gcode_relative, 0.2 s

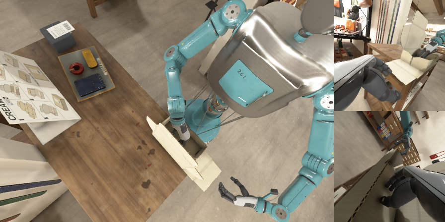R 485 -34 19, 25 0 -97, 7 100 2, 28, tips 15 25 125, 21 68 125, 4 68 125. L 452 287 21, -25 -78 -57, -93 37 -9, 57, tips 15 -11 124, 21 -82 126, 4 -83 125. Base. Camera 722 -53 822, -35 -14 -93, -71 68 16

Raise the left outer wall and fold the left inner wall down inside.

T1 G91 G1 X0.0 Y0.0 Z0.0 A0.0 B0.0 C0.0 S34.9
T1 M100 (index) -0.1 1.1 0.3
T2 G91 G1 X3.1 Y-2.8 Z-17.6
